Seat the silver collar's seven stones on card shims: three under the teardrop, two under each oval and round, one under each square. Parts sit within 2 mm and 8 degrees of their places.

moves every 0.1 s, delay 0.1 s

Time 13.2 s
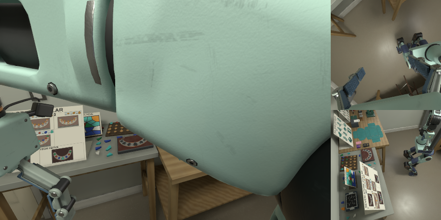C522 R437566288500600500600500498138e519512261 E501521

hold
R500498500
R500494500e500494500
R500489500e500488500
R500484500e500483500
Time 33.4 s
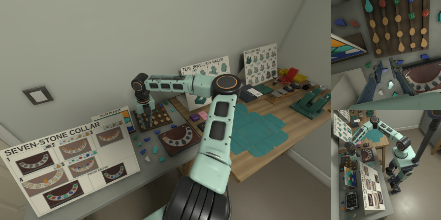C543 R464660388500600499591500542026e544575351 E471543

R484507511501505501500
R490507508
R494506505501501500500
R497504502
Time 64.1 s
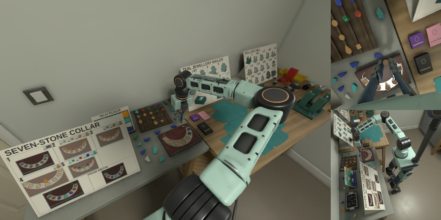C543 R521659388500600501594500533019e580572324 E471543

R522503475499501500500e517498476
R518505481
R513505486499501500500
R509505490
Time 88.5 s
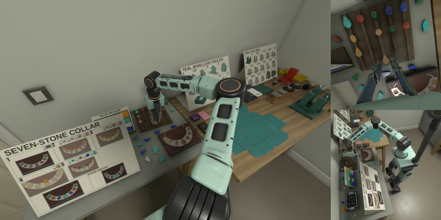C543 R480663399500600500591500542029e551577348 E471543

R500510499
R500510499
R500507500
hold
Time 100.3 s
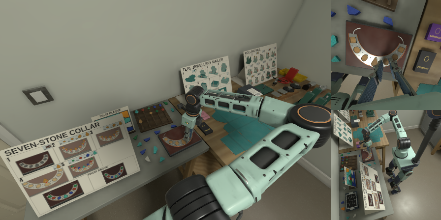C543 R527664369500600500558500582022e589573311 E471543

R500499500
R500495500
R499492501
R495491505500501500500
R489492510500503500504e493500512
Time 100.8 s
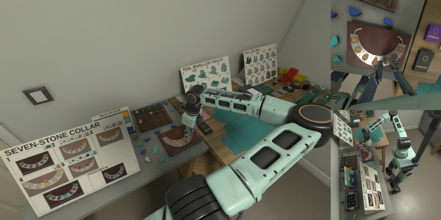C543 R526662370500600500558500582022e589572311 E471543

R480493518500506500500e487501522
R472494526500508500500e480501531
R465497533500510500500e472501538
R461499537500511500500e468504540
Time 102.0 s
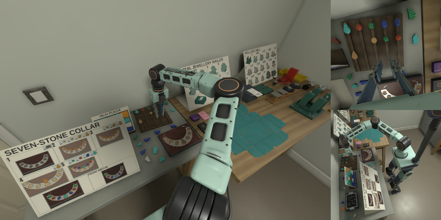C543 R480659413500600499588500547026e542578352 E471543

R477506523501507500500e468509511
R484507516501505500500e477507507
R490507511502503500500e487506504
R494506507502502500500
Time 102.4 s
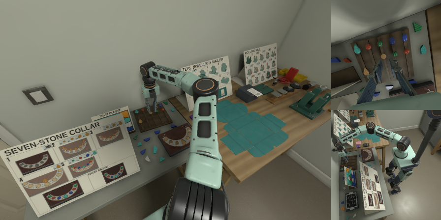C543 R472662421501600499592500539026e530582356 E471543

R497505503
R499504501
R500501500500500501500
hold
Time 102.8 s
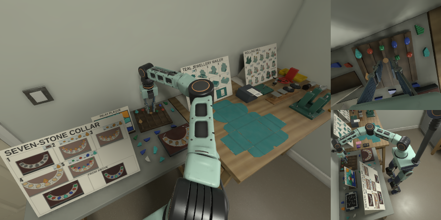C543 R471664422500600500592500539026e530583357 E471543

R500500500500500500500
hold
R500501500
R500505500
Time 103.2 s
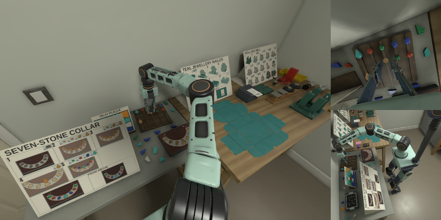C543 R471664422500600500592500538026e530583357 E471543

R499510500
R499510501
R500507501
R501504500
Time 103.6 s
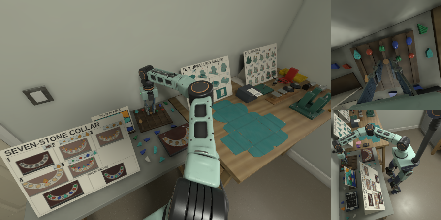C543 R471667422500600500592500538026e529585357 E471543

hold
hold
R500500500500500500492
hold
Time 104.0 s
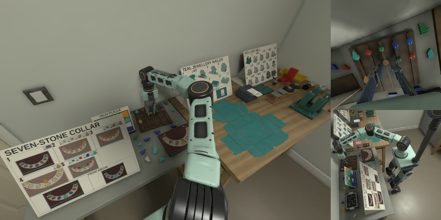C543 R471668422500600500592500538024e529585357 E471543

hold
hold
R500499500
R500494500
R501489499
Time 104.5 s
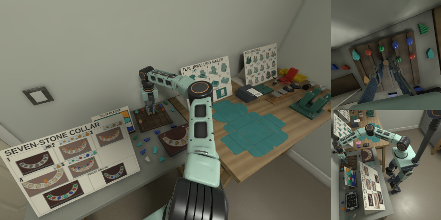C543 R471668422500600500592500538019e529584357 E471543

R505486495
R511485491
R521486485500501500500e529491491
R529489479
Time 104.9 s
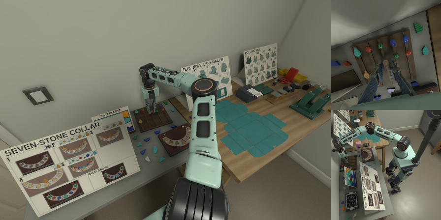C543 R476661418500600501593500538019e537580354 E471543

R537494473499502500500
R542498469499502500500e547491478
R543500468e546493475
R543500468499501500500e544492472
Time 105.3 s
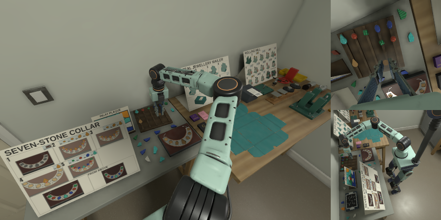C543 R491659407500600501593500536019e557575345 E471543

R542500469499502500500e540491470
R542501468499502500500e537494469
R543501468499502499500e536495466
R543500469e533494464
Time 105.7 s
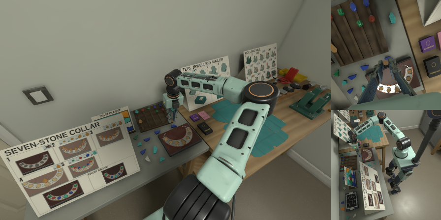C543 R512659391500600501594500533019e575571330 E471543

R538502472499501500500e527495467
R532504476e522498471
R524505482499501500500e515499478
R519505486e511500483
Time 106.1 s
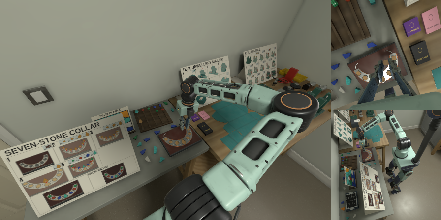C543 R525660381500600501595500532019e585570316 E471543

R512504491499501499500e506501491
R507504495
R504504498
R501502499499500500500
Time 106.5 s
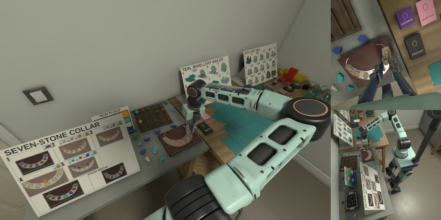C543 R530662377500600500595500531019e587570313 E471543

R500501500
hold
hold
hold
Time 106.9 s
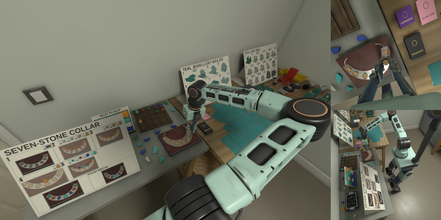C543 R530662377500600500595500531019e587570313 E471543

R500502500
R500505500
R500505500
R500503501501500500505
hold
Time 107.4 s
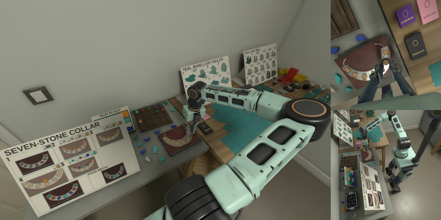C543 R530664377500600500595500531019e587571314 E471543

hold
hold
R500499500
R500495500
R499492500
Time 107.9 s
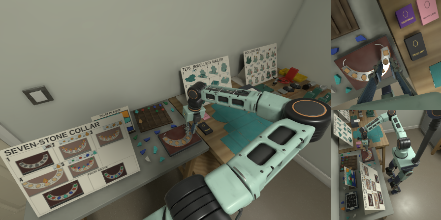C543 R530663377500600500595500531024e587571313 E471543

R494491501
R487491504499500500505
R477492508e489499517
R468494511e485502523
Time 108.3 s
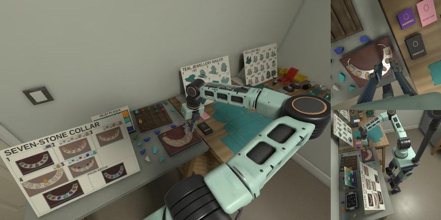C543 R526660379500600500595500531029e584569317 E471543

R460497513500500501500
R456499515
R454500515e473503531
R454500515500501501500e471505530
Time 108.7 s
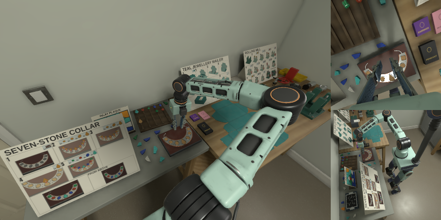C543 R506658385500600499595501531029e573570331 E471543

R454500515e470505528
R455500515e468505526
R455500515501500501500e467505524
R454500515501500502500e466505522
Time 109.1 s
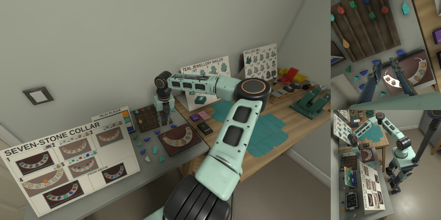C543 R488658391499600499595501530029e558572344 E471543

R455500515e465505520
R456500514500500501500e464506518
R459502513e464507516
R465504511e470508512
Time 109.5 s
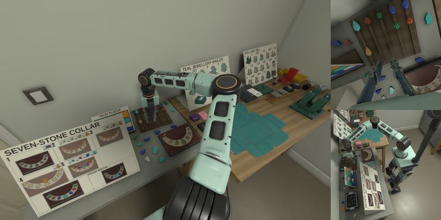C543 R468659398498600498595503530029e541575352 E471543

R473506509501501501500
R481507507
R488507505501500501500
R492506503
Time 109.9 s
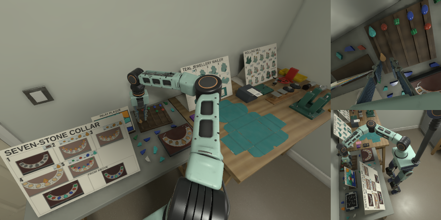C543 R457662401497600499596503529029e532578355 E471543

R497504501
R499503500
hold
hold
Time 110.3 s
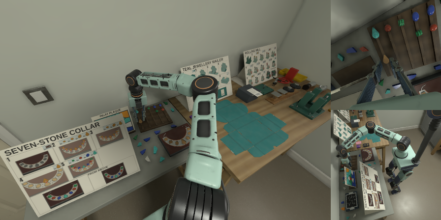C543 R456663402497600499596503529029e532579356 E471543

hold
R500505500
R500510500
R500511500
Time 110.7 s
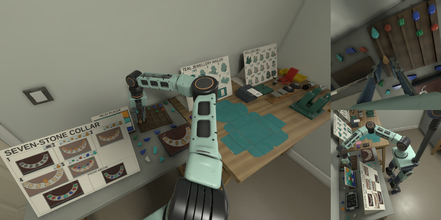C543 R456666402497600499596503529029e532579356 E471543

R500508499
hold
R500501500
hold
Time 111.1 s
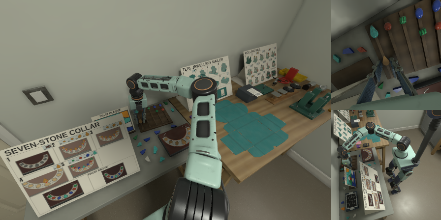C543 R456668402497600499596503529029e531580356 E471543

R500500500500500500492
hold
hold
hold
R500497500500500500497
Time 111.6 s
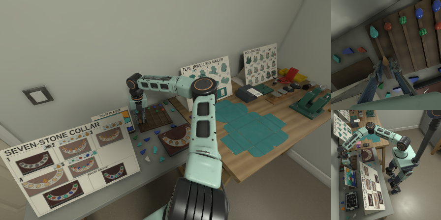C543 R456668401497600499596503529022e531580356 E471543

R500492500
R504488498500499500496e505495498
R509485494500499500509e512494496
R518485489500499500500e520490493
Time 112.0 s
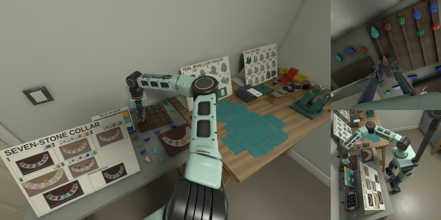C543 R457664401497600499595503530021e534578355 E471543

R528487484500498499500e529488489
R536492478499497499500e536490485
R542496474499496499500e541491481
R545499473499496499500e543492477
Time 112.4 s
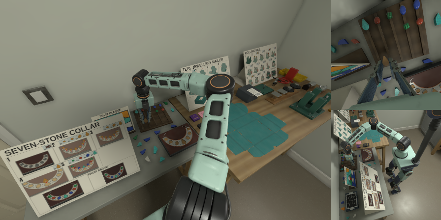C543 R473659391498600500594502534022e550573348 E471543

R546501472499496499500e542492474
R546501471499496499500e541493471
R547500471499496499500e540494468
R547500472499496499500e536493466
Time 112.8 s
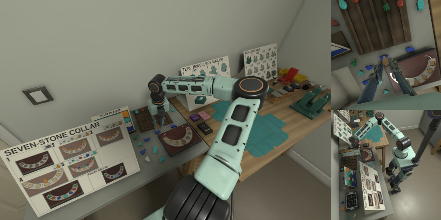C543 R493659378498600500592502540022e569570335 E471543

R546501472499496498500e536495463
R544502473499496498500e532497463
R538503477499497499500e526498466
R531504481499498499500e520498471
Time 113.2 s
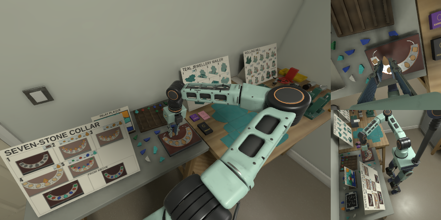C543 R512659367499600500589501545022e583568318 E471543

R523505486500498499500e513499479
R517505490e509500485
R511505493e506501490
R505504497e503503496
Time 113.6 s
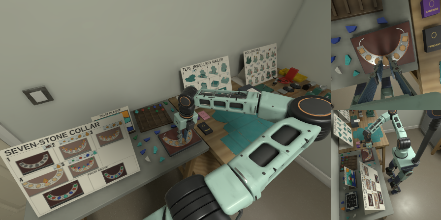C543 R520661362500600501588500547022e588568310 E471543

R502502499499499499500e500502501
R501501500e500499501
R500501500500500500500
hold
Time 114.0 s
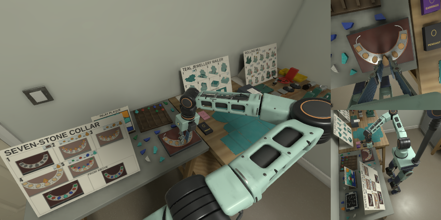C543 R521662362500600500588500547022e588568310 E471543

hold
R500502500
R500504500
R500504501
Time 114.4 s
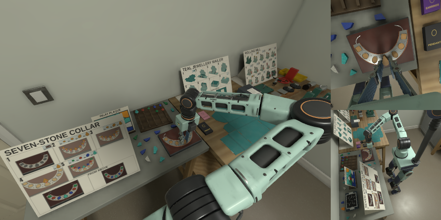C543 R520663362500600500588500547022e588569311 E471543

R500502501500500500510
R500501500500500500505
hold
hold
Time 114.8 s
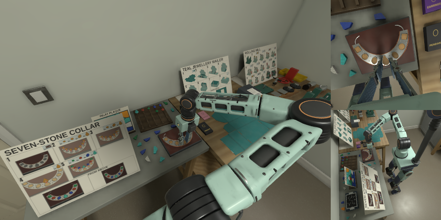C543 R520664362500600500588500547027e588569311 E471543

R500499500
R500495500
R500492501
R498492506
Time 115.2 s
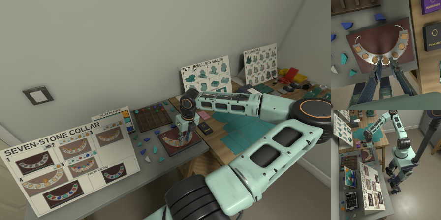C543 R520662362500600500588500547027e588568310 E471543

R494493513500501500500
R489494524500502500500e490503519
R485495534501503500500e485506526
R482497542501504501500e479506532
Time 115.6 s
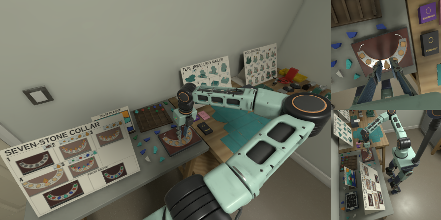C543 R516659372500600500589500545027e583568318 E471543

R480498546501505501500e475506534
R479499548501505500500e472509535
R478500549502504500500e470509533
R478500550502504500500e467508532
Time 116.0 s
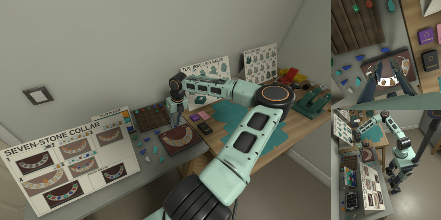C543 R506659396500600500593500538027e571572334 E471543

R479500549502505500500e467509529
R479500550502505501500e464510528
R479500549502505501500e462511526
R479499549502505500500e458510524
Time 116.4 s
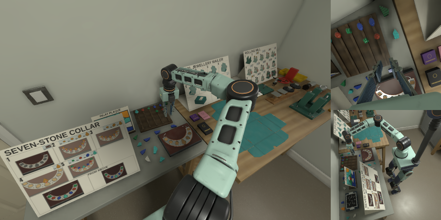C543 R496658417499600501595501530027e554577347 E471543

R479500548502504500500e454512523
R481503544502504500500e454512519
R485505537502503500500e457512515
R488506530503502500500e464511511
